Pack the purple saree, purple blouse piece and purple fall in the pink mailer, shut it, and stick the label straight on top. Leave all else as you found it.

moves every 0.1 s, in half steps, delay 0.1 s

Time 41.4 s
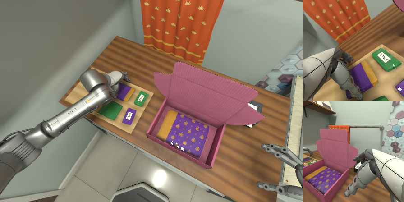C564 R585630253452579538529474592102t510497635i525614634m506615635r488619630e618578126 L455670352500600500455500410104t509510633i525388635m506387635r489387631e386624262

L499500498
L499512498500504500500
L499526498500508500500
L499532498500510500500
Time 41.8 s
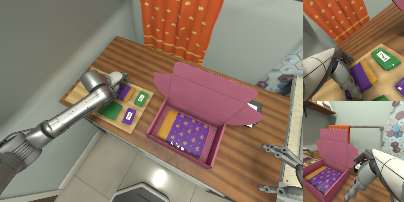C564 R585630253452579538529474592104t509490633i525613635m506613635r489614631e618578126 L455672352500600500454500411104t509510633i525388635m506387635r489387631e386624262

L499530498502508499500
L497516499502504499500
hold
hold
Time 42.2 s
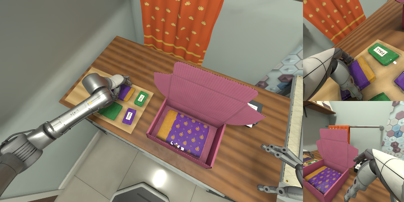C564 R585630253452579538529474592104t509490633i525613635m506613635r489614631e618578126 L455678352500600500449500414104t509510633i525388635m506387635r489387631e386625262

L499498498
Lt501496501i500502501m500502500r500502500
Lt501493501i500505501m500505500r500505500
Li500508500m500508500r500508500
Lt501496500i500507499m500505500r500505500
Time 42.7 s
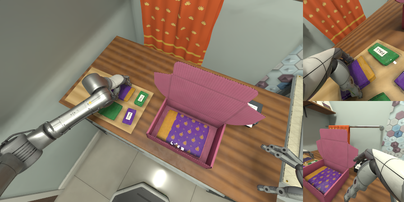C564 R585630253452579538529474592104t509490633i525613635m506613635r489614631e618578126 L455678352500600500449500414098t509506634i525393636m506391635r489390631e386625262

Lt500501500i500495498m500505500r500505500
Lt500493501i500499500m500502500r500504500
Lt501479502i499509502m500505500
Lt501465500i499520503m500509500
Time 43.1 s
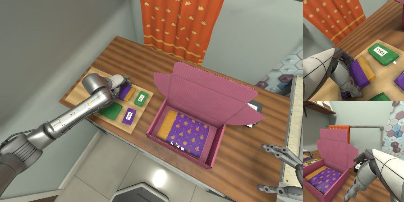C564 R585630253452579538529474592104t509490633i525613635m506613635r489614631e618578126 L455678352500600500449500414094t510504634i525392635m506395635r489397631e386625262

L499496498t501462499i499520502m500512500r500507501
L499488498t501463498i499521502m500514500
L497476499t501464499
L497452499t501464499i499520502
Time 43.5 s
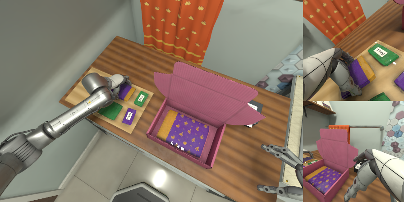C564 R585630253452579538529474592104t509490633i525613635m506613635r489614631e618578126 L455676352500600500449500414089t510501634i525395636m507396635r489397631e386625262

L499434498t501464499i499519502m500513500
L499452498t501464499
Lt501463499
Lt501463498
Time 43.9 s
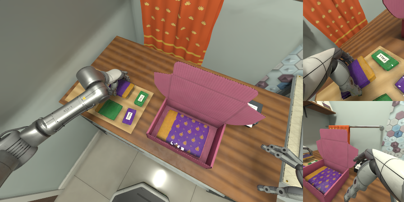C564 R585630253452579538529474592104t509490633i525613635m506613635r489614631e618578126 L455666352500600500450500414090t510502634i525395636m507396635r489397632e383622264

Lt501463498
L501494493t500463498
L512474458500498500500t500463499
L523456422500496500500t500464499
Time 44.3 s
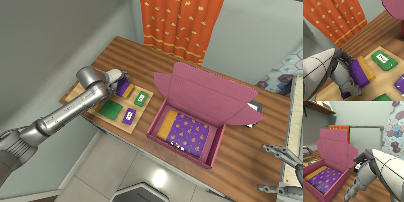C564 R585630253452579538529474592104t509490633i525613635m506613635r489614631e618578126 L455665350500600500450500414089t510501634i525395636m507396635r489397632e383622264

L532448408500494500500t500465499i499518502m500512500r500506500
L538450407498494501500t500465499
L554462415t500465499
L575476426498498501500t500465499
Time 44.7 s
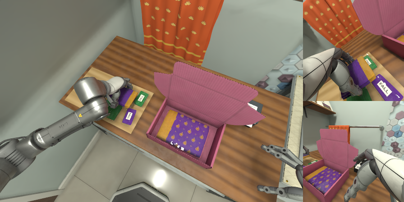C564 R585630253452579538529474592104t509490633i525613635m506613635r489614631e618578126 L463655331500600501453501412090t510502634i525395636m507396636r489397631e381626258

L591488438t500465499
L599496446t500465499
L600498450t500465499
L598496449t500465499
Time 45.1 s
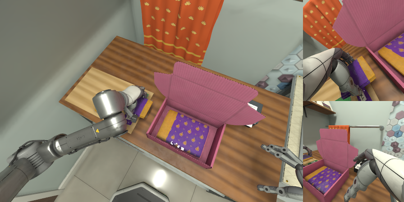C564 R585630253452579538529474592104t509490633i525613635m506613635r489614631e618578126 L483653318500600500454500411090t510502634i525395636m507396636r489397631e394632258

L598496449t499465499r500507501
L596498449t499465499
L597498451t499465499e586506502
L598496450t499465499r500506500e588502501
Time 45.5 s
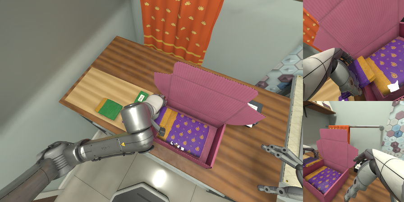C564 R585630253452579538529474592104t509490633i525613635m506613635r489614631e618578126 L505653307500600500454500411090t510502634i525395636m507396636r489397632e413636258

L597498451t499465499e588500496
L596498449t499465499e588500492
L596496449t499465499e583486505
L596498449t499465499r500507501e572466530
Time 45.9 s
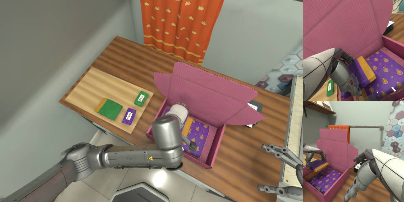C564 R585630253452579538529474592104t509490633i525613635m506613635r489614631e618578126 L527653296500600500454500411090t510502634i525395636m507396636r489397631e433636257

L589510454t499465499e560454543
L576528460t499465499e554464529
L548552475t499465499r500506500e531490502
L520572487t499465499i499517502e508510483
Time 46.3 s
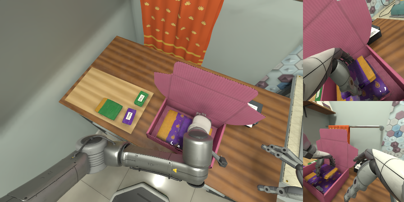C564 R585630253452579538529474592104t509490633i525613635m506613635r489614631e618579126 L546657287499600500454500411090t510502634i525395636m507396636r489397632e447629263

L502568495t499465499e495514483
L496552500t499465499
L494528501t499464499r500507501
Lt499464499
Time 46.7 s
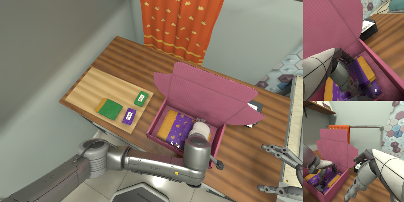C564 R585630253452579538529474592104t509490633i525613635m506613635r489614631e618578126 L547671286499600500454500411090t510502634i525395636m507396636r489397631e447631260

Lt499464498
Lt499464498r500506500
Lt498464498
Lt498464499
L496498502t498466499
Lt498467499i499516501r500507501
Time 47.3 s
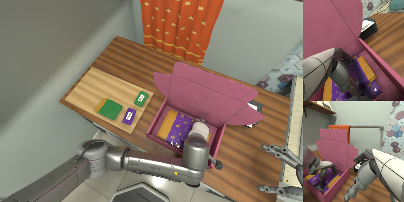C564 R585630253452579538529474592104t509490633i525613635m506613635r489614631e618578126 L547671286500600500454500411090t510502634i525395636m507396636r489397631e447631260

Lt498467499m499511499
Lt498467499
Lt498468500i500515502r501506500
Lt498469500i500514502m500510500r501505500
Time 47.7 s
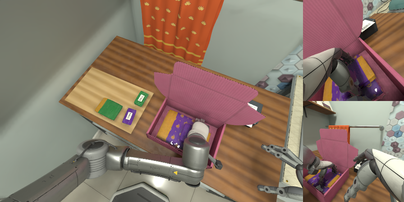C564 R585630253452579538529474592104t509490633i525613635m506613635r489614631e618578126 L547671286500600500454500411090t510502634i525396636m506396635r489397631e447631260

Lt498484501i500507501m500505500r500503500
L497500499t500499500i499500500m499500500r499500500
Lt500501500i499499500m500499500r499499500
L497498499i500499500m500499500
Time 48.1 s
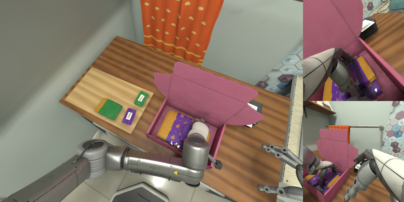C564 R585630253452579538529474592104t509490633i525613635m506613635r489614631e618578126 L547671286500600500454500411092t510504633i525395636m506396635r489397631e447631260

L497496499i500499500m500499500r500499500
L497494499t500500501m500499500r500498500
Lt499504500i500498500m500495500r500495500
L497494499t499506499i500495499m500493500r500493500
Lr500493500
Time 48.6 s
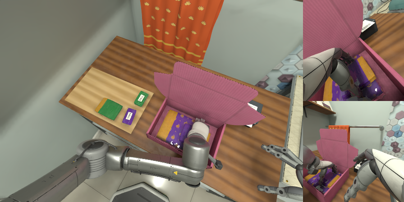C564 R585630253452579538529474592104t509490633i525613635m506613635r489614631e618578126 L547671286500600500454500411097t509506634i525392636m506393635r488394631e447631260

L498496501t500502499
L497472499
L497430499
L480412504
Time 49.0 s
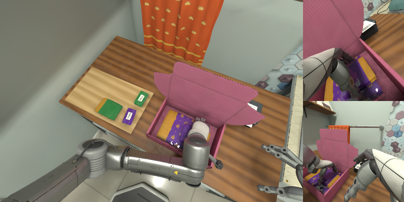C564 R585630253452579538529474592104t509490633i525613635m506613635r489614631e618579126 L547668286500600500454500411104t509510633i525388635m506388635r488387631e447631260

L453422516500498500500e478484529
L426450526500496500500e451492528
L408482534501494502500e429502518
L401500537499494503500e419506509
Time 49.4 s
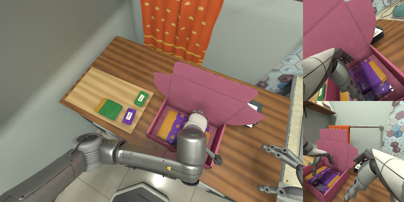C564 R585630253452579538529474592104t509490633i525613635m506613635r489614631e618579126 L538653289501600500455501411104t509510632i525388635m506387635r488387631e441629265

L400504535498494501500e413506505
L400504535500494500500e412502504
L398504536501494502500e411498502
L401504537501494502500e412494499
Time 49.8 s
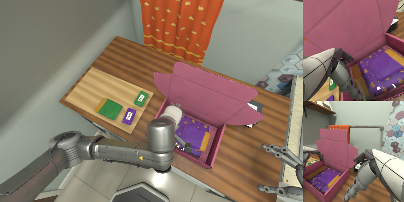C564 R585630253452579538529474592104t509490633i525613635m506613635r489614631e618579126 L517653297501600500459500409104t509510633i525388635m506387635r488387631e422630267

L401504537500494500500e413490495
L400506535498494501500e414488492
L400508535498494501500e414484488
L404520531500494500500e417484480
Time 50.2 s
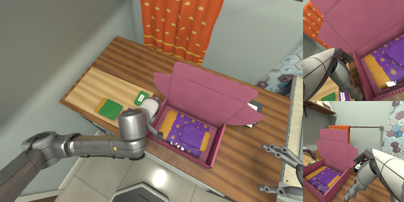C564 R585630253452579538529474592104t509490633i525613635m506613635r489614631e618578126 L495655306500600500463500407104t509510633i525388635m506387635r488387631e401628265

L409538527501494502500
L416554522501494502500
L422566517500494500500
L441556510
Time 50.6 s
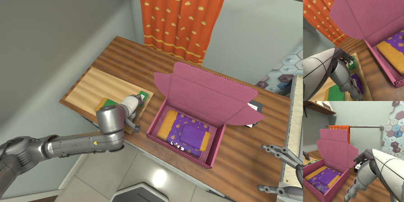C564 R585630253452579538529474592104t509490633i525613635m506613635r489614631e618578126 L475662312500600500467500406104t509510633i525388635m506387635r488387631e384626259

L473526503502498499500
hold
hold
hold
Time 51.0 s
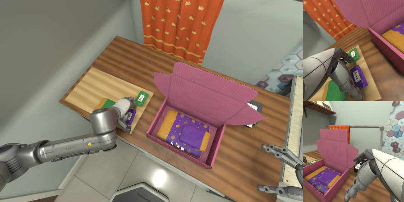C564 R585630253452579538529474592104t509490633i525613635m506613635r489614631e618578126 L468670314500600500469500405104t509510633i525388635m506387635r488387631e378626254

hold
hold
L499500498
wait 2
L499498498
hold
L499506498
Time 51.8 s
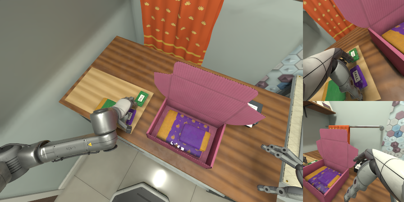C564 R585630253452579538529474592104t509490633i525613635m506613635r489614631e618578126 L468670314500600500469500405104t509510633i525388635m506387635r488387631e378626254

L499520498
L499530498500498500500
L499532498
L499524498e504504498
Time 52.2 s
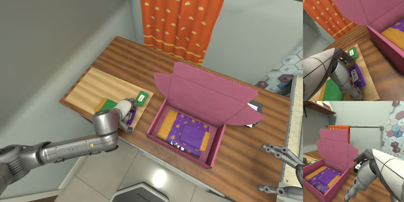C564 R585630253452579538529474592104t509490633i525613635m506613635r489614631e618578126 L468674313500600500470500405104t509510633i525388635m506387635r488387631e379628253

L497510499
hold
hold
hold
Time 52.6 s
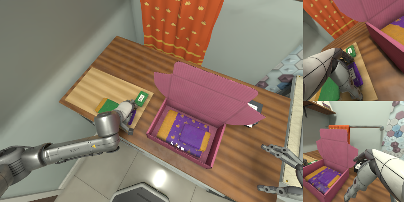C564 R585630253452579538529474592104t509490633i525613635m506613635r489614631e618578126 L468677313500600500470500405104t509510633i525388635m506387635r488387631e379628253

Lt501493501i500506501m500504500r500504500
Lt502489501i500509501m500507500r500507500
Lt502487501i500511500m500510500r500510500
Lt501494500i500504499m500510500r500510500
Lt500499500i500498500m500505500r500505500
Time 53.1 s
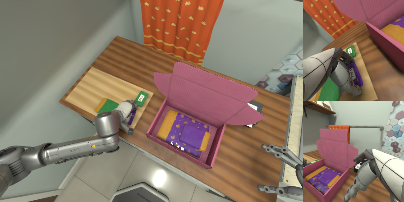C564 R585630253452579538529474592104t509490633i525613635m506613635r489614631e618578126 L468677313500600500470500405087t510500634i525397635m506396635r488396631e379628253

Lt501491501i500504501m500501500r500501500
Lt501477500i500512501m500504500r500502500
Lt502464498i499519501m500508500r500504501
L499494498t502461497i499521501m500511500r500506501
